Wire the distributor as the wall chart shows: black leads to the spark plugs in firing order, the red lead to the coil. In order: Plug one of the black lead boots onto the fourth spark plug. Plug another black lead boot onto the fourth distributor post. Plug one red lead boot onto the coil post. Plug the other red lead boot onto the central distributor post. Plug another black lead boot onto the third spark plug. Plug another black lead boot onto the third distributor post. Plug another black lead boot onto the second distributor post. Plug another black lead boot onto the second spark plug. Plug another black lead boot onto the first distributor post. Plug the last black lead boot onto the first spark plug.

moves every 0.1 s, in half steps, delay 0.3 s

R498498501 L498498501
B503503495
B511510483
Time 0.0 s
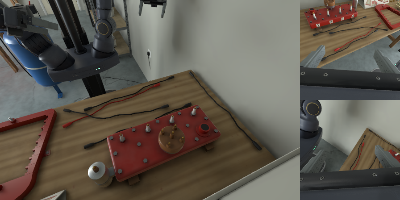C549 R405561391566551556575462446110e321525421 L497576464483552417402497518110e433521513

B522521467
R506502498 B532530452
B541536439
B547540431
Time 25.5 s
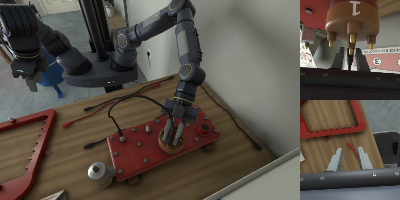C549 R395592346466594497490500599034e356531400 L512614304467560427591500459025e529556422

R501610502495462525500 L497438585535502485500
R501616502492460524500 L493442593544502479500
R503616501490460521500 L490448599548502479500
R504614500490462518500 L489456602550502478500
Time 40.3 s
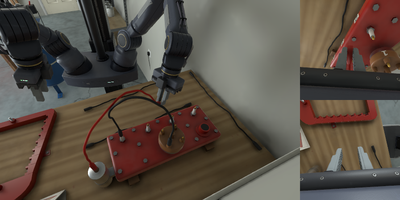C549 R406592336475597496484500599034e362537391 L508614345477595477572500430012e518539435

L528462413464496533500
L521482425470496527500
L511500436477496520500
L500514455485496514500
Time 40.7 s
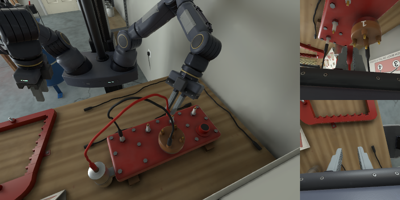C549 R406592336475597496484500599034e362537391 L514603325456576453573500431012e526548430

L492518472
L491514489497500502500
hold
L497498502
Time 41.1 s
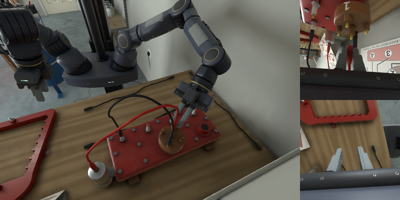C549 R406592336475597496484500599034e362537391 L516604313448563442574500433012e532559424

hold
hold
L498506504496500505500
L499510506491500508500
L502514506491500508500
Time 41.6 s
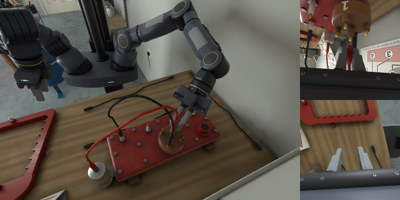C549 R406592336475597496484500599034e362537391 L516605312447562442574500433012e533561423

L498508504
L497508502
L496510500
hold
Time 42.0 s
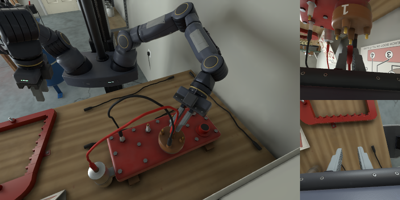C549 R406592336475597496484500599034e362537391 L516607312445557439574500433012e535564425

hold
hold
L499502503
L502494506
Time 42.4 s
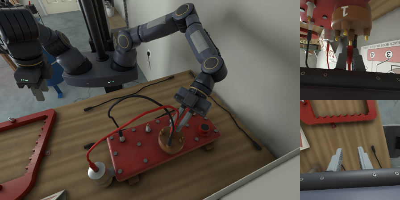C549 R406592336475597496484500599034e362537391 L516608312445556438574500433012e536565425

L502492506
L499490506
hold
L497498502
L498504501
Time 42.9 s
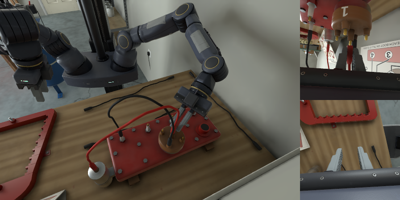C549 R406592336475597496484500599034e362537391 L517607313445557439574500433012e535564425

L498508501
L498510501
L497508502
L497506502
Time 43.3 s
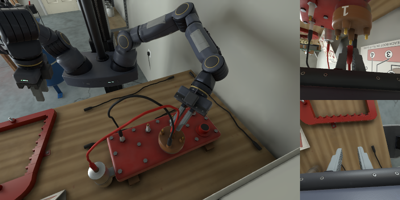C549 R406592336475597496484500599034e362537391 L517607313445557439574500433012e535564425

hold
hold
hold
hold
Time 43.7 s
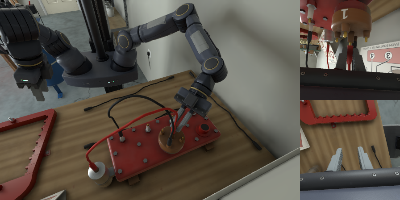C549 R406592336475597496484500599034e362537391 L517608313445556439574500433012e536565425

L497506502
L497510502
L497520502
L497528502e508518497
L497536502
L497540502
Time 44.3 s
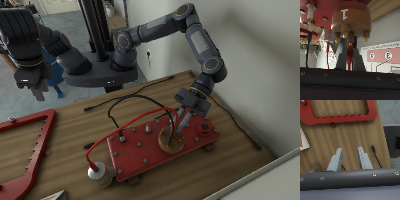C549 R406592336475597496484500599034e362537391 L517609313445556438574500433012e536565425

L498540501
L498544501
hold
L498544501510500494500
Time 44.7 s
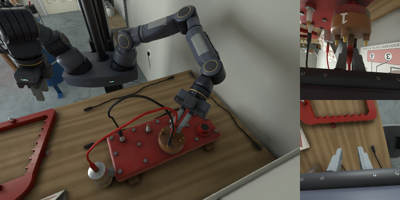C549 R406592336475597496484500599034e362537390 L517610313444554437574499433012e538567426

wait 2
L497530502
L497516502
L496506500
L496498500
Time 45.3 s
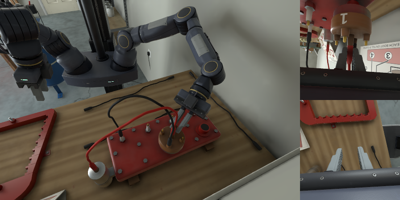C549 R405592336475597496484500599034e362538390 L517610313443552436574499433012e538568426

L496496500
hold
hold
hold
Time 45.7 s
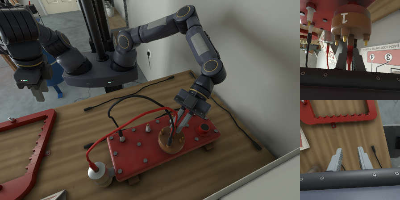C549 R406592336475597496484500599034e362538390 L517610313444556438574500433012e537566426

hold
L497498502500500500513
hold
hold
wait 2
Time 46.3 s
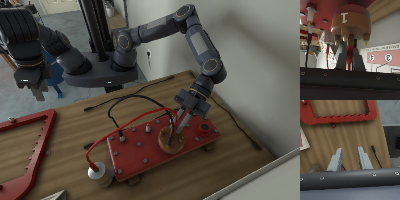C549 R406592336475597496484500599034e362537391 L517610313445557439574500433012e536566426

hold
R500496500498498501509 L500496504
R507478496498492504500 L509486513501500497500
R519466488498482508500 L517470527504498495500
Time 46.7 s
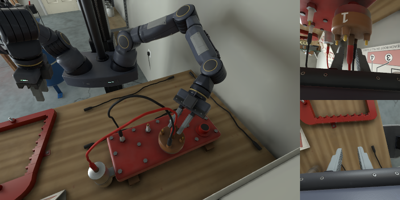C549 R406592336475597496484500599034e362537391 L516610313445557439574500433025e536566425

R534498476496470512500 L526456548512496490500
R546548464494462516500 L531446563520494483509
R549582461493458519500 L530446576529492474500
R552596467491454520500 L529448586539492468500
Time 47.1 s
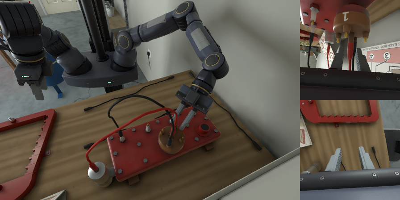C549 R409588334471596493475500597043e365538390 L519606316447559440575500434025e536563428

R551600472487454518500 L529454593545490466500
R546600475486456516500e533534474 L529462593545490466500
R543606477487458513500e529538472 L530470595545490466500
R538610481489460512500 L530476595547490465500
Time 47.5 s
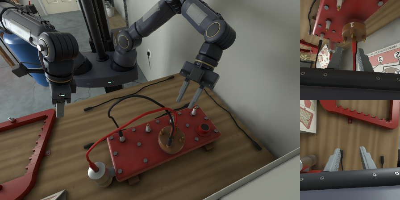C549 R419605326463590478447499585043e375544384 L526596332463580453578500438034e527548435

R527602483491468508500 L531484597548490467500
R517594486492476505500 L532488598550490468500
R508574490494486502500 L533492595549492469500
R501560494 L534496594547492470500
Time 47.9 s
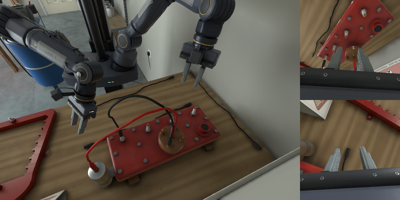C549 R428627322464584460425499566043e382551379 L532590351486597479583500444034e518538438

R498534497 L534500590543492475500
R497510499500498500500 L529502579536494479500
L524500568528496484500
L518496555520498490500
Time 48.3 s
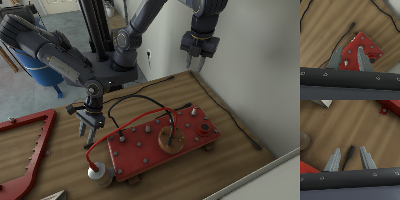C549 R430642319466582454420500560043e386557375 L540589370508599512586499450034e513534439

L510496534
L501498513503500498500
hold
hold
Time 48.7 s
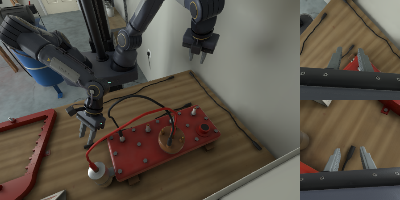C549 R430642319466582454419500559043e386558375 L545589383516594530588500452034e511533440

hold
R492522498499504498496
R485544495499508498500
R482556495500510500500e506536480
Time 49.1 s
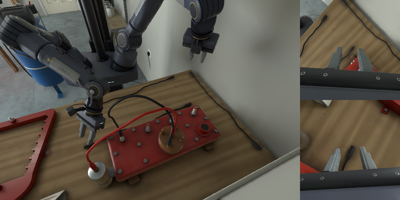C549 R430642319466582454419500559043e386557375 L545589383517594530588500452034e511533441

R488550496
R492538498
R494524499
R496512500
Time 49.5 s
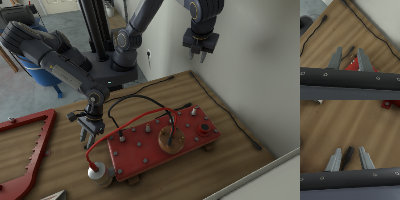C549 R428651318464582456422500563039e387561373 L545589383517594530588500452034e511533441

hold
R497504499500500500461
hold
hold
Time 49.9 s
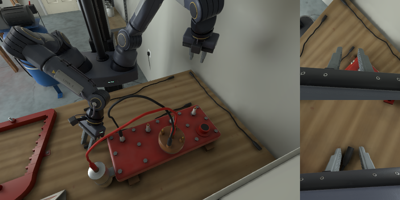C549 R427655318464582455422500563039e388565371 L545589383517594530588500452034e511533441

hold
hold
hold
hold
hold
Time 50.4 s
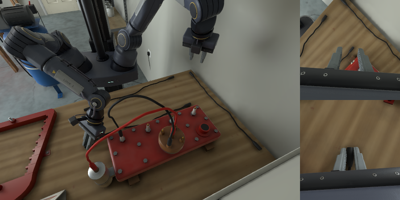C549 R427655318464582456423500563014e388565371 L545589383517594530588500452034e511533440

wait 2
R497484499
R498460501501502497500
R504432507506508491500
R511418514514518481500
R527416520519526471500
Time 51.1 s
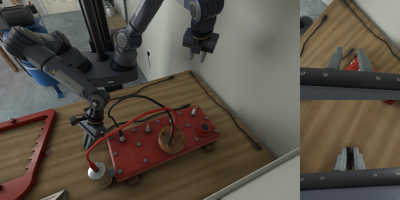C549 R427654317464582456422500563014e388564371 L545589383517594530588500452034e511533440

R542426528522532464500
R555434531522536457500
R560444530521536455500e482502495
R563450528519538455500 Le509506499
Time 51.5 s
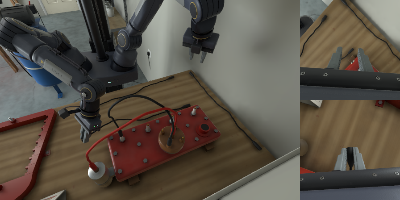C549 R430640320470589466430503571014e383558374 L545589383517594530588500452034e511533441

R567458526519538455500
R570462524517538453500
R571466521515536453500
R570468517512536452500
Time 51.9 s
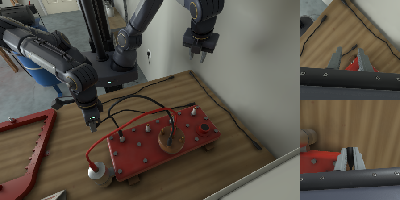C549 R442628325492599485453509588014e380557374 L545589383517594530588500452034e511533441

R571470514511536450500
R574472512508536450500
R574476507505536449500
R577478505504534447500
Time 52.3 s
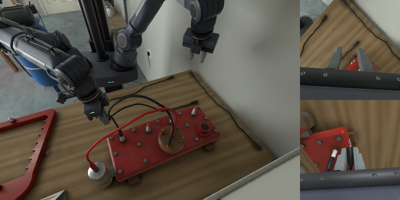C549 R457621329522597494481510598014e377557373 L545589383517594530588500452034e512533441

R577482501503534448500
R576490496499532451500e500508496
R573498496495528456500
R567510493495522463500
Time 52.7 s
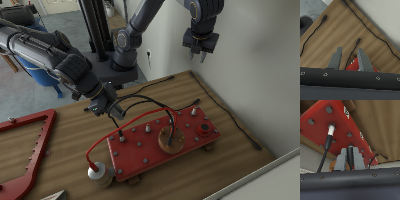C549 R473616331553584489510507599014e372557373 L545589383517594530588500452034e512533441

R557518492494516473500
R540524491496510483500
R527522494497504492500
R512514497
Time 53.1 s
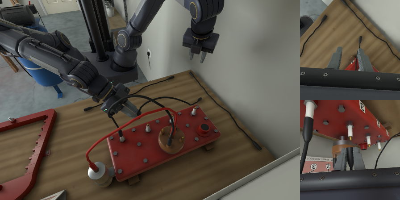C549 R488615330573564476531501595014e375558373 L545589383517594530588500452034e512533441

hold
hold
hold
hold
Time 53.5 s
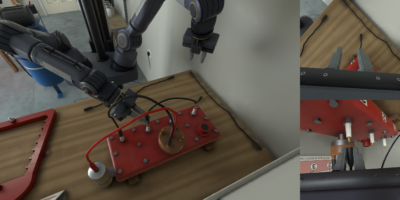C549 R495620328576558472535500594014e381560372 L545589383517594530588500452034e512533441

R498508501
R498516501501500502500
R497518502
R497512502
R497510502
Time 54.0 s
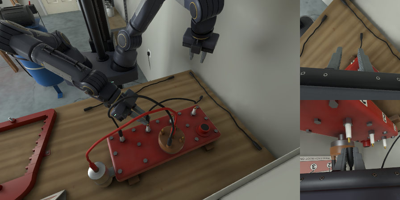C549 R495620328576558472535500594014e381560372 L545589383517594530588500452034e512533441

R498512501
R497520502
R497528502
R497536502
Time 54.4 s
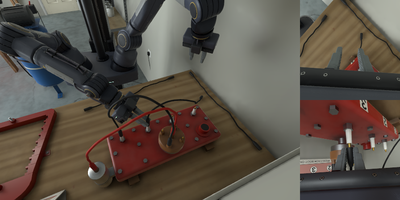C549 R495624328576559472535500594014e382561372 L545589383517594530588500452034e512533441

R497542502
R497546502
R497542502
hold
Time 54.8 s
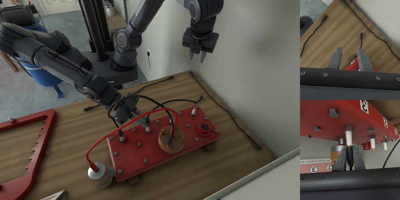C549 R495625328577556471535500594014e382562371 L545589384517594530588500452034e512533441

hold
R495528503
R495514503
R495504503504500509500
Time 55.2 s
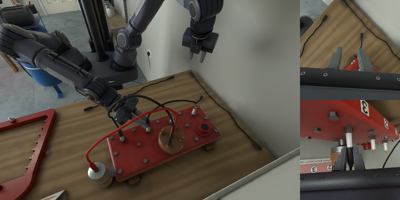C549 R495626328578555471535500594014e382562371 L544589384517594530588500452034e512533440

R497498502
R497496502
hold
hold
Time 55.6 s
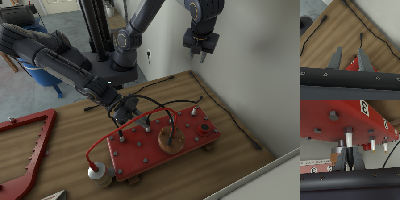C549 R495626328577557471535500594014e382562371 L545590383516594530588500452034e512534441

hold
hold
R498498501500500500511
hold
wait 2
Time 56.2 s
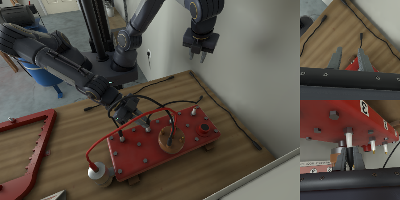C549 R495626328576559472535500594014e383562371 L545589383517594530588500452034e512533441

R496498505 L499498503500500500496
R487486509501500502500 L508494502498502501500
R473472513500500504500 L520498501497506502500
R454454518504500509500 L538536507495510503500
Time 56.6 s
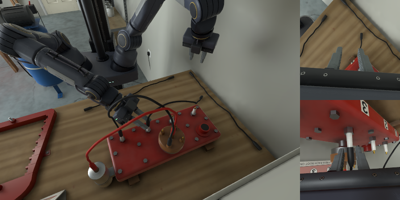C549 R495626328576559472535500594025e383562371 L545589383517594530588500452034e512533441

R441442523505500516509 L550580511495512503500
R429434527509500525500 L555608512495512503500
R420432530513500532500 L553616511494512502514
R410432534515500538500 L548622512494510502500
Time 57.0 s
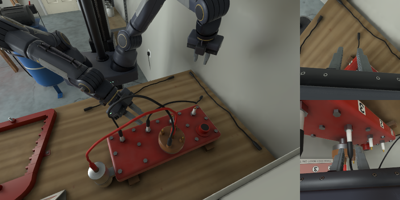C549 R488619330573563473535500594025e378557374 L551594384516595527585500448030e513534441

R408438535517500541500e477464531 L540616510496508500500
R407446533516500544500e487470528 L531608508497506502500
R403452534518500546500e495474525 L523600507498506501500
R402458537518500546500 L513580506
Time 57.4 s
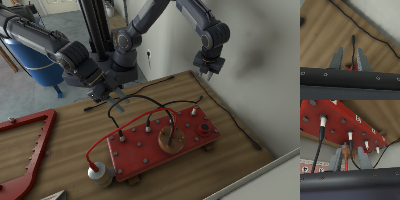C549 R472606336556580479535500594034e370546381 L562618386516596523581500442034e518538441

R400464536519502545500 L506562506
R397470535518502546500 L502532503
R397476535518502546500 L499510503
R396482538518502546500
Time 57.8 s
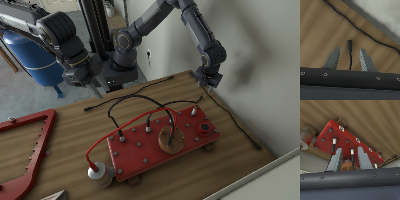C549 R453596343529595489535500594034e367540387 L566638387516596522579501439044e525545438

R400486536518502543500
R406490532515502538500
R419492529513500532500
R431492525510500522500
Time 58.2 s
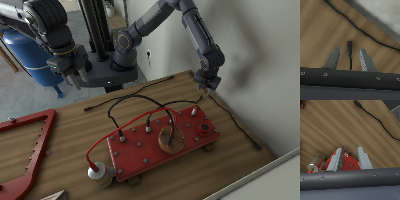C549 R432592350498600501537500593034e367537391 L567641387516596521579500439044e527546437

R444492520505500516500
R467494512503500508500
R487496506 L498498501
hold
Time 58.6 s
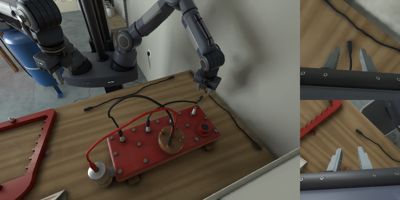C549 R417590355479597509537500593034e365535394 L567641387516596521579500439044e527546437

hold
L500520504498496501487e513514501
L504542509498494501500
L503554512498494501500
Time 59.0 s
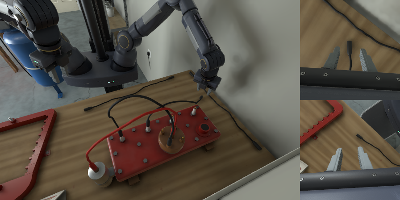C549 R415590356476597509537500593034e364534395 L567641387516596521579500439044e527547437

L501546509497496499500
L499534506
L499524503
L498510501500500500500
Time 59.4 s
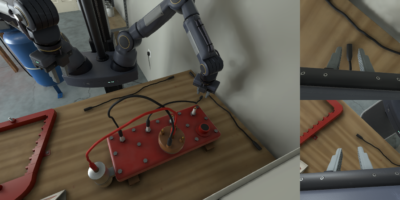C549 R415590356476597509537500593034e364534395 L567649388515597521581500442031e530550436

L498502501
hold
L498498501500500500469
hold
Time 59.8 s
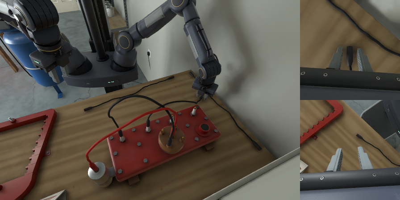C549 R415590356476597509537500593034e364534395 L568654389515597521582500442031e531552435

hold
hold
hold
hold
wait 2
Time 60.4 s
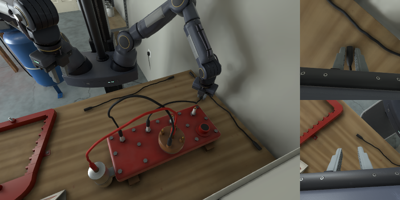C549 R415590356476597509537500593034e364534395 L568654389514597521582500442014e531552435

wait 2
L498478501
L498454501
L493426493493500504500
L486412483488498508500
L474406460480498513500
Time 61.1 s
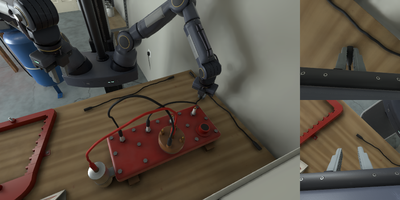C549 R415590356476597509537500593034e364534395 L568653389514597521582500442013e531552435

L461406435476498518500
L453416419472500520500
L448428412471500521500e502504499
L447436406470500519500
